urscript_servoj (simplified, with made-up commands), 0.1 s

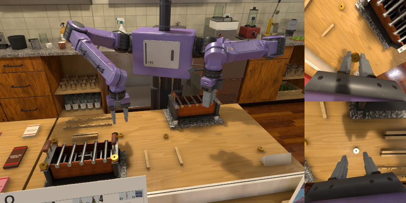R joints 115 31 55 106 85 77 10, 470 -117 117, -1 -1 -100, 53 -85 0, 44. L joints 124 73 64 130 -43 -109 152, 388 263 214, 1 0 -100, -89 46 -1, 25. Torso joints 751. Base. Camera 1159 210 636, -84 -21 -49, -24 97 0
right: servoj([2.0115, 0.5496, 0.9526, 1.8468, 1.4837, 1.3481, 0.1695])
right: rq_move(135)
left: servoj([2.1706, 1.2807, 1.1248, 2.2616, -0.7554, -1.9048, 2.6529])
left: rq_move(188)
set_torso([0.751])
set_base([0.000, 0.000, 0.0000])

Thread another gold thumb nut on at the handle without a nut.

right: servoj([1.9132, 0.3766, 0.9927, 1.6718, 1.5051, 1.3152, -0.1498])
left: servoj([2.1842, 1.2829, 1.1236, 2.2661, -0.7330, -1.9232, 2.6929])
left: rq_move(255)
set_base([0.000, 0.000, 0.0001])
